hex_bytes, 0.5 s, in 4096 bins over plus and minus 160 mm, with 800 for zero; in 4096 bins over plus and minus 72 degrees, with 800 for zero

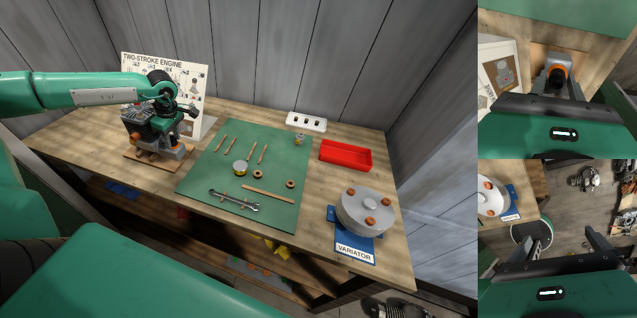R 520 293 82, 0 100 0, 93 0 -37, 110. L -239 456 523, -12 99 4, -36 0 -93, 43. Base. Head 22 46. Camera 547, 0 73 69, 100 0 0

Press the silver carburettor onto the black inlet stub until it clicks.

8008008008008008000008647A65F080380080F9C8800800800800800
